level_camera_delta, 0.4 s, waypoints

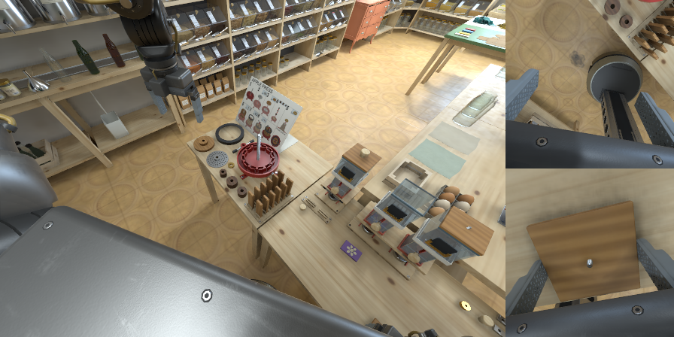R 415 812 -93, 0 100 0, 62 0 -78, 99. L -204 323 442, 0 100 0, 95 0 -33, 110. Base. Camera 832, 0 80 60, 100 0 0

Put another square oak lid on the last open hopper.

R510358538500500500496 L500500500 B500500500
